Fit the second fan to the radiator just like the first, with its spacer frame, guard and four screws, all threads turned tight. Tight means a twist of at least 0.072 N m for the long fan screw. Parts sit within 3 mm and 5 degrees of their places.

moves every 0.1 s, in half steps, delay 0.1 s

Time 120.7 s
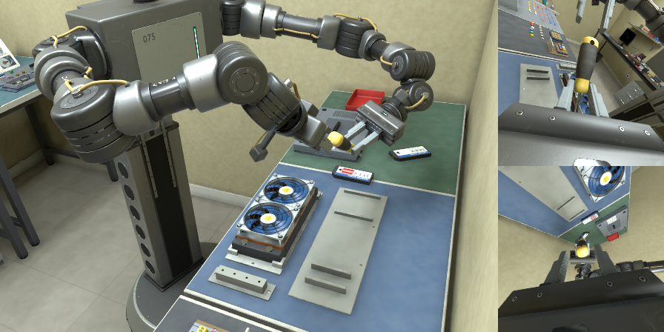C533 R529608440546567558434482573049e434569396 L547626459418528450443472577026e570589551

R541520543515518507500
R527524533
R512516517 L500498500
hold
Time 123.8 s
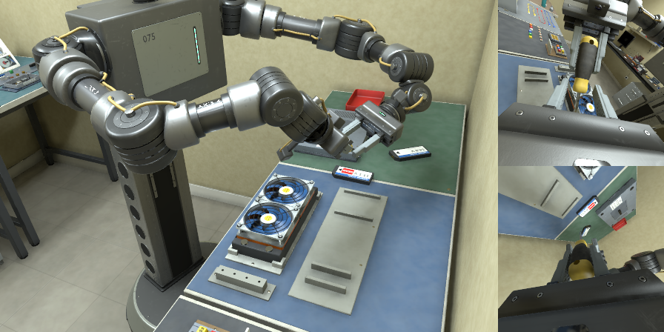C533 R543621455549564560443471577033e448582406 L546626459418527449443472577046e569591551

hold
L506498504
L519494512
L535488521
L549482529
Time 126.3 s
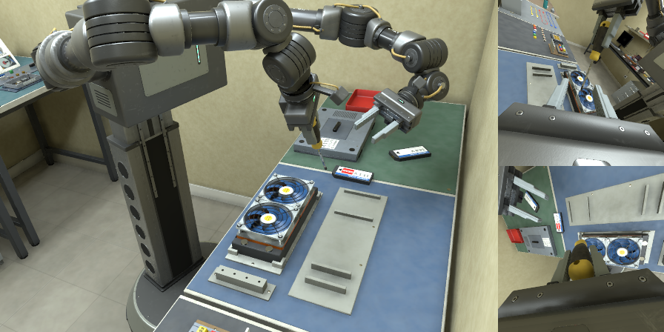C533 R526611451525590534480539410033e447540411 L558621467418527450443472577046e571581552

R487494498463396481500
R485496501464396483500
R482498504465394485500
R480502503465392487500
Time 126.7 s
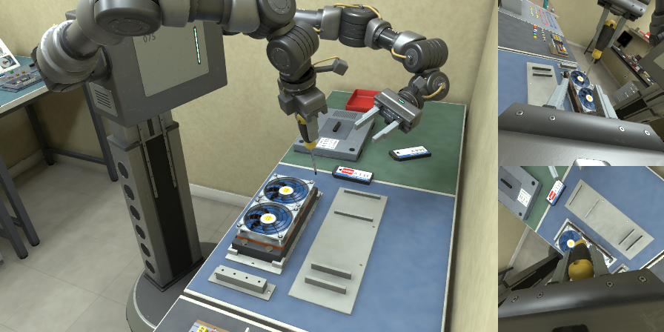C533 R523610451516596525551514415033e450529421 L559622467418527450443472577046e571581552

R481504501471390489500
R485508499475388494500
R487512500477390500500
R488514502477394502500e523482558
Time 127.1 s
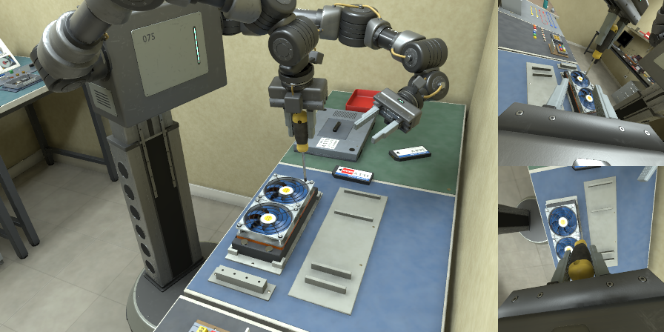C533 R520611451507599514596497473033e453520432 L558621467418527450443472577046e571581552

R486512503480402503500e518484551
R482512504484414502500
R484522504488436502500
R490540502492460501500
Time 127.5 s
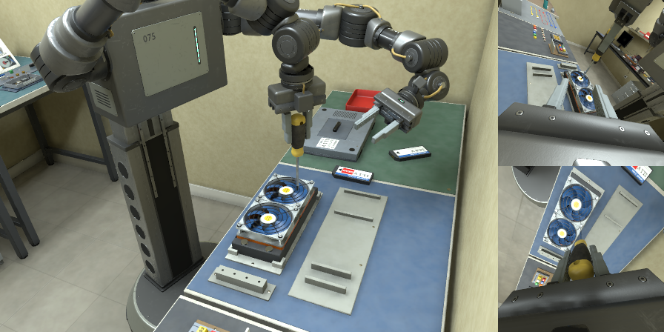C533 R517614452500600503593499536033e457516442 L559621467418527450443472577046e571581552

R496550501496480501500e518530491
R498548501e516536479
R500532500
R500516500499500498500 L498500501
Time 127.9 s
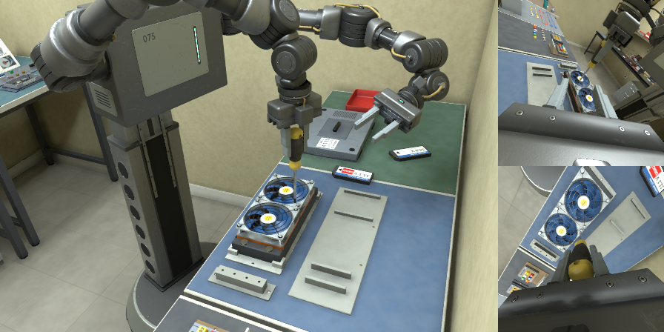C533 R516624452499600500587501549033e460521442 L559622467418527450443472577046e571581552

hold
R498498501
hold
hold
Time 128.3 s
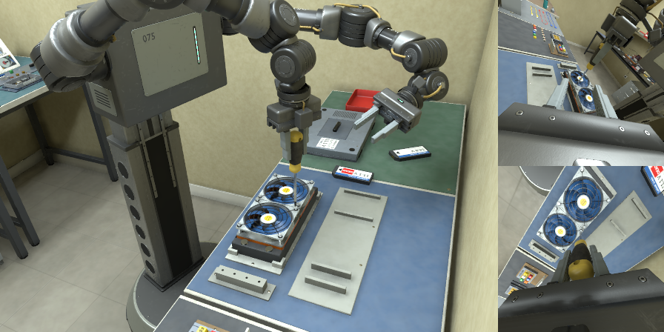C533 R516625452500600500587500549033e460522441 L558621467418527450443472577046e571581552

hold
hold
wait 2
R501500502
R501504504500502500500
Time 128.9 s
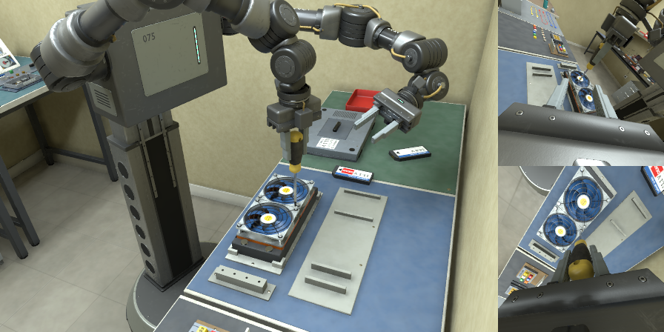C533 R516625452500600500587500549033e460522441 L558621467418527450443472577046e571581552

R501508504
R501510502500508500500
R500508500500546500500e503524478
R500504500500588500500e502536465
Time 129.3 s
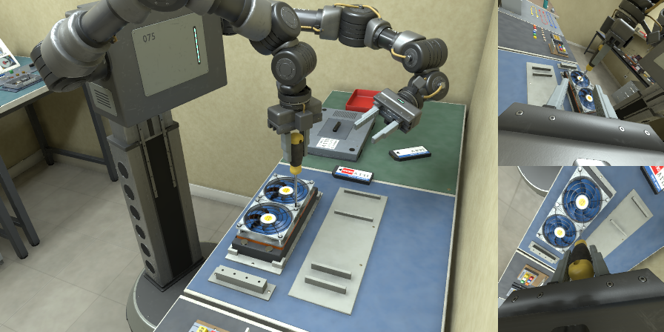C533 R517626453500600499590500544033e461523441 L558621467418527450443472577046e571581552

R499502498502614499500
R499502498502620499500
R497502499502620499500
R497504499502622499500
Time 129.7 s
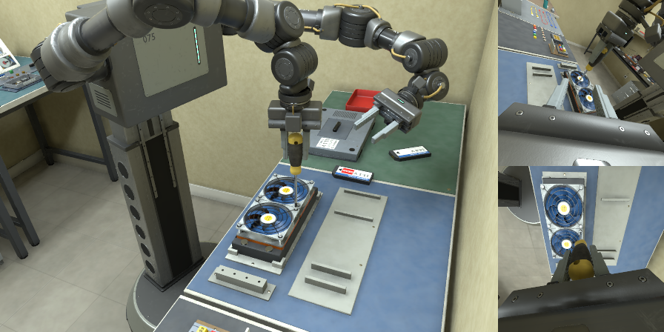C533 R517626452500600499595500469033e461529436 L558622467418527450443472577046e571581552

R497504499502620499500
R498502501502620499500
R498502501502620499500e502518489
R498502501502620499500
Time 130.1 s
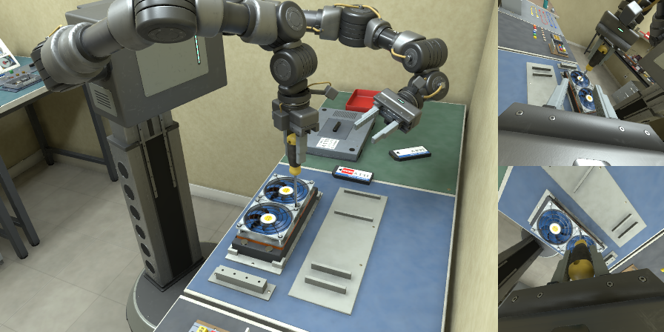C533 R517626452500600499541499409033e462535431 L558621467418527450443472577046e571581552

R498502501502622499500
R499502503500620500500e501518491
R498502501503622501500e500502500
R498502501502620499500e500498500
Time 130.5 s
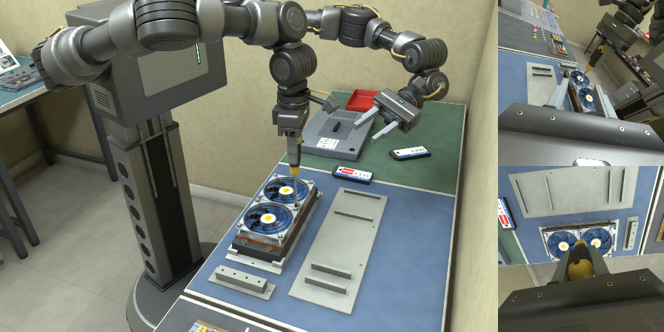C533 R516626452500600499460500408033e462539429 L558622467418527450443472577046e571581552

R497502503500620500500e500498500
R499502503500620500500e501498502
R499502503502620499500e501500502
R499502503502620499500e500502500
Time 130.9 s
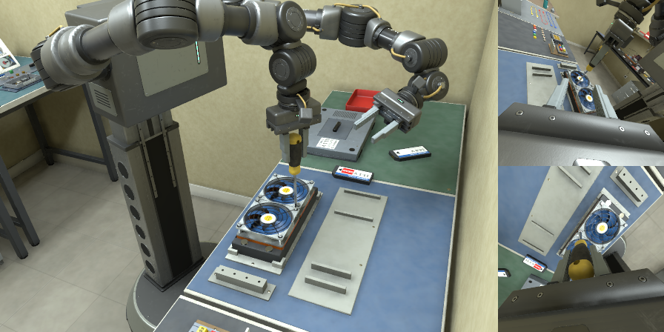C533 R516626452500600499405500468033e462538429 L558621467418527450443472577046e571581552

R499502503502620499500e502504499
R501502502503618501500e501500502
R501502502503622501500
R501502502502620499500e502504499
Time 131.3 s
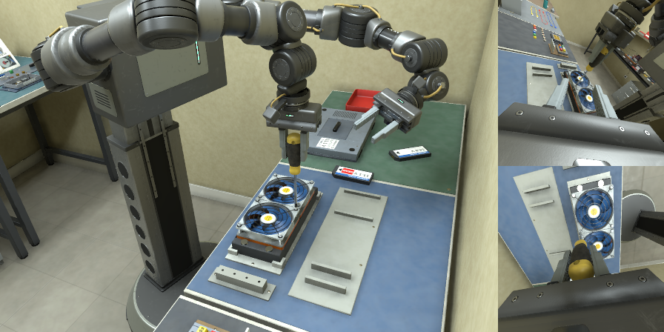C533 R516626453500600500413500549033e462538429 L558622467418527450443472577046e571581552

R501502502502620499500e499500498
R501502502502620499500e501496502
R501502502500620500500e502506499
R501502502502612499500e500500500
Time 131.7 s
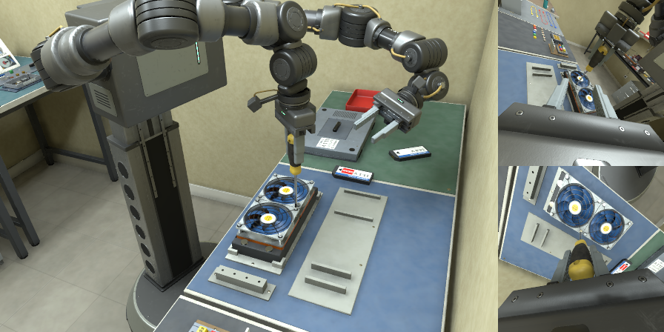C533 R516626453500600500477500597033e462538429 L558621467418527450443472577046e571581552

R500502500502574499500
R500502500502530499500
hold
hold
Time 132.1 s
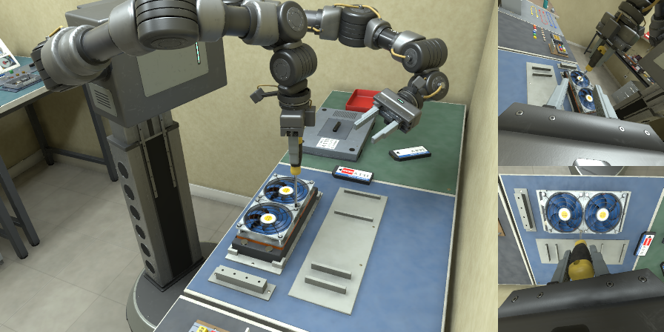C533 R517626453500600500521500598033e462538429 L558621467418527450443472577046e571581552

R499496503500500500500
R499492503500494500500
R498492501501452502500
R500494500501406502500
R499498498500380500500e495468517
